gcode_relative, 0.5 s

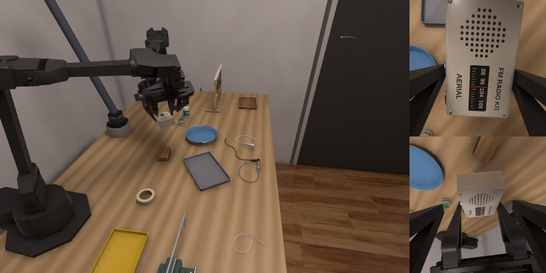R 306 -133 207, -32 39 -86, -77 -64 0, 66. L 262 -82 153, 29 -24 -93, -78 -62 -8, 59. Camera 598 -774 558, -21 81 -55, 97 24 -2

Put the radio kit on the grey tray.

T1 G91 G1 X-0.3 Y4.1 Z-2.8 A0.4 B-0.3 C0.4 S66.0
T2 G91 G1 X-0.8 Y-1.6 Z-0.5 A0.1 B-0.1 C-0.2 S48.7
